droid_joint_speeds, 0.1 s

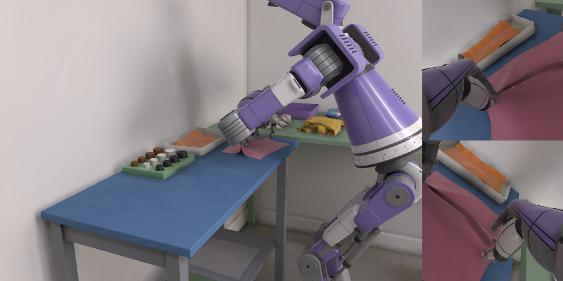R joints 77 64 -80 139 21 -75 77, 397 -167 36, 1 0 -100, 100 7 1, 27, tips 15 18 124, 15 76 126, 6 43 74, -10 40 66. L joints 77 27 -81 128 17 -105 89, 403 16 38, 0 0 -100, -100 -8 0, 0, tips 16 -45 122, 16 -60 124, 7 -45 62, -10 -44 55. Torso joints 410. Base. Camera -249 1374 484, 49 -83 -27, -86 -50 -2

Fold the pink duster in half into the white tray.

[-0.03, -0.09, -0.02, -0.03, -0.06, -0.05, 0.03, 0.71, 0.000, 0.000, 0.000, 0.000, 0.000, 0.000, 0.000, 0.000, 0.000, 0.000, 0.000, 0.000, 0.00, 0.00, 0.00, 0.00, 0.00, 0.00, 0.00, 1.00, 0.000, 0.000, 0.000, 0.000, 0.000, 0.000, 0.000, 0.000, 0.000, 0.000, 0.000, 0.000, 0.000, 0.000, 0.000, 0.00]
